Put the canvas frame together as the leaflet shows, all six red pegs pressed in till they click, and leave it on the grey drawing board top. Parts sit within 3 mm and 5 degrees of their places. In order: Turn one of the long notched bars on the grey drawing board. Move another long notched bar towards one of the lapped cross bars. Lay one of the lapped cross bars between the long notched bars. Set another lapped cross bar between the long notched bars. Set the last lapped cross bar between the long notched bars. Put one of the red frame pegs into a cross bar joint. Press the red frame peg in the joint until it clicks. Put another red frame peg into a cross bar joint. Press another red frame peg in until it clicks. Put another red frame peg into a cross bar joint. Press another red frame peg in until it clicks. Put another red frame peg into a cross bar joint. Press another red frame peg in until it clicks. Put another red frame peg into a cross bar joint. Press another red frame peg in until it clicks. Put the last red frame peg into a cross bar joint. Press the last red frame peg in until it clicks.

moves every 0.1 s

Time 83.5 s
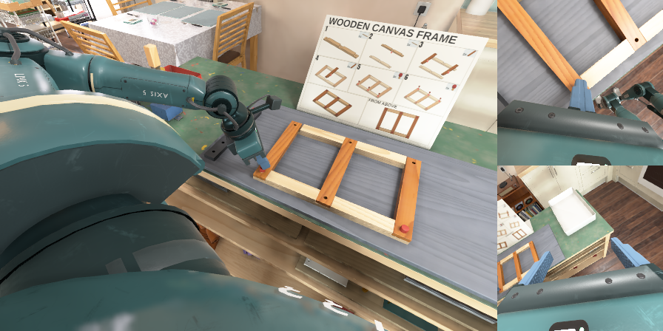C546 R622515220557565550562505422110e585520130 L511607356542590509517502401000e417538337 E551546

L498516499
L499515500
hold
hold
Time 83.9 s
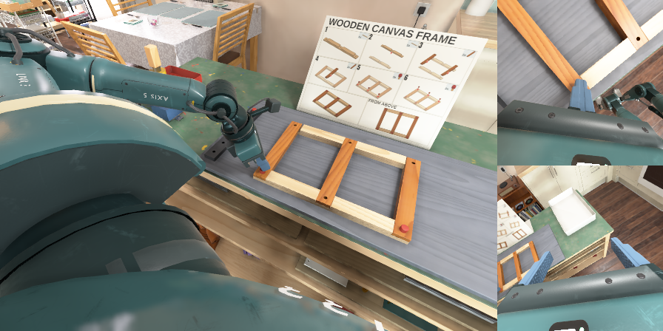C546 R622515220557565550562505422110e585520130 L511608356543590509517502401000e417538338 E551546

hold
L499507500
L499499500
L499489501499499501500
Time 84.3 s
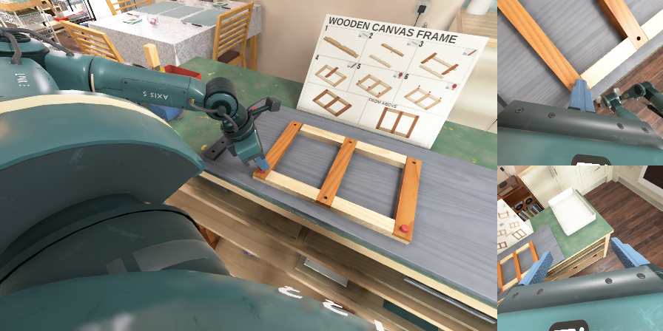C546 R622515220557565550562505422110e585520129 L510607356542591508517501401000e416538337 E551546

L498480503500498500500
L495479509500494500500
L492484516500490500526e493500495
L489489524500486499500e493501494
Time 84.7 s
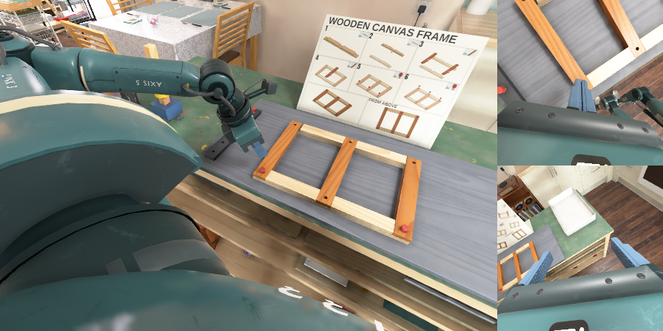C546 R622515220557565550562505422110e585519129 L508599360541590512527501404005e414537335 E551546

L486493528500484499500e493501494
L484496529501483500500
L484498530501482500500
L484499530500482500500
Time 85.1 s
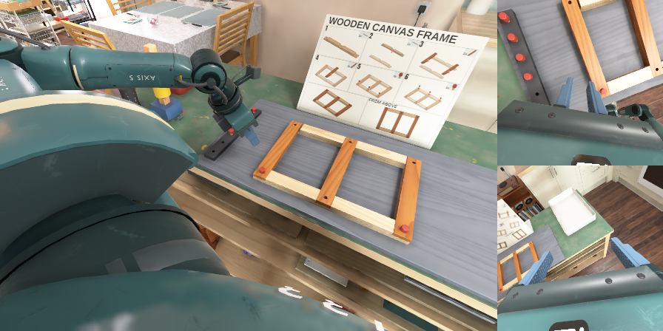C546 R622515220557565550562505422110e585520129 L502598372538590523550501413026e412537333 E551546

L484500530500482500500
L483501529501482500500
L483502529501482499500
L483503530501482499500
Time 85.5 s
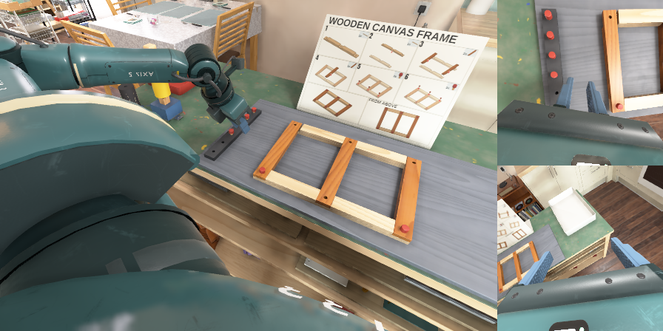C546 R622515220557565550562505422110e585520129 L495598385531589532571501429026e412537332 E551546

L484504529500482500500
L486507526500483500500
L487510523500485500500
L490512515501490500500
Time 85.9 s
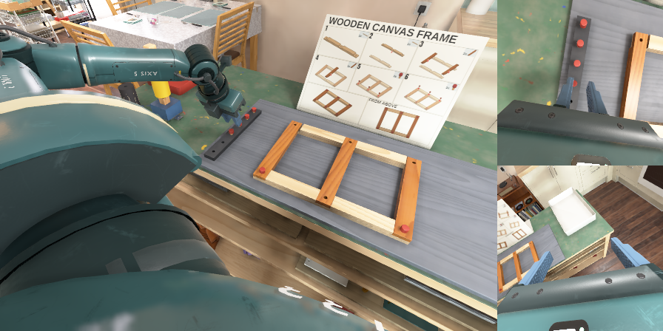C546 R622515220557565550562505422110e585520129 L489601395524589538585500447026e414537334 E551546

L494512508501495500500
L498508503
hold
L500500500
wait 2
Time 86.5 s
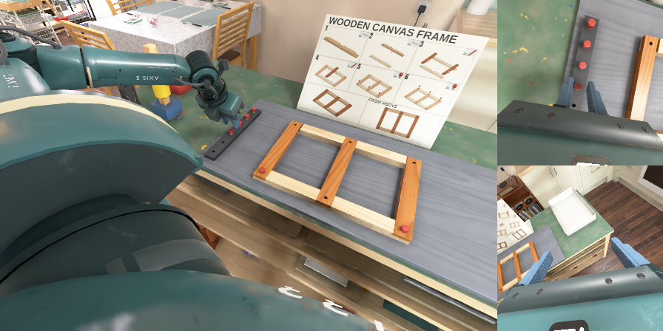C546 R622515220557565550562505422110e585520129 L488604396523589540586501449026e414537335 E551546

hold
L500506500
L499512500499499499500
L499515500
L499513500500500500500
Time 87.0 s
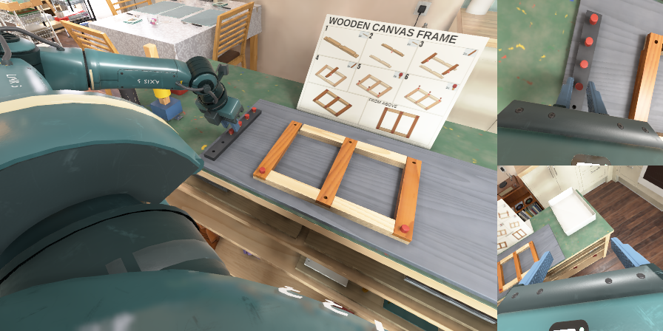C546 R622515220557565550562505422110e585520129 L487608396523589539587500450026e415538335 E551546

L500508500
hold
hold
L500500500500500500474
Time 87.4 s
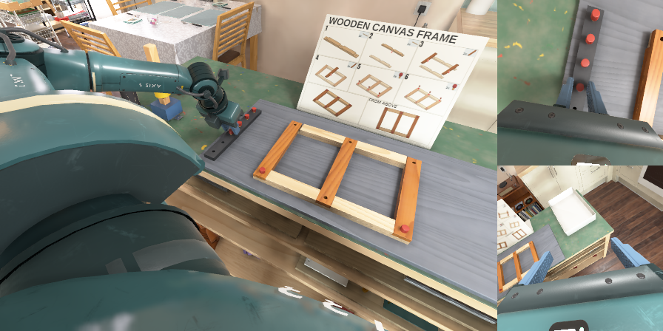C546 R622515220557565550562505422110e585520129 L487610396523589539586500450026e415538336 E551546

hold
hold
hold
hold
hold
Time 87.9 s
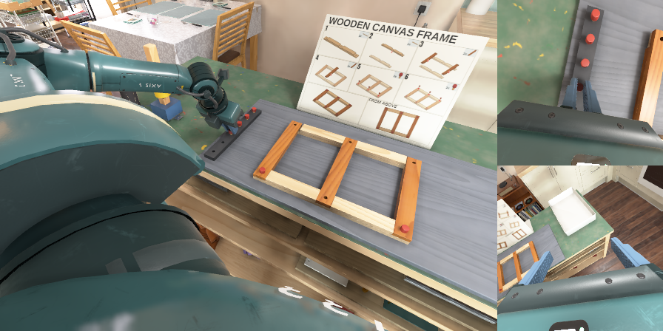C546 R622515220557565550562505422110e585520129 L487610396523589539586500450013e415538336 E551546

L500494500
L501486499
L503479497500502500500
L507477492500504500500
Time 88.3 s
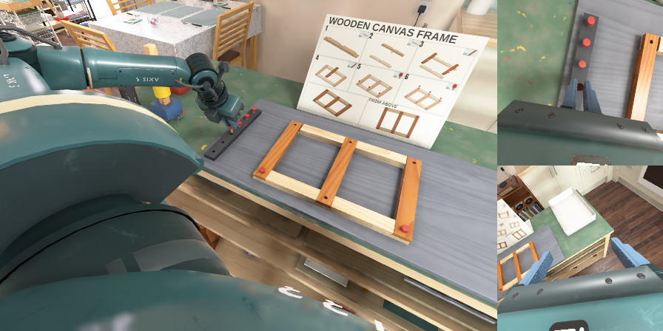C546 R622515220557565550562505422110e585520129 L488604395524589539586500448012e414537335 E551546

L516479483500509500500
L524484474500513500500
L530490467500517500500
L531495465500518500500
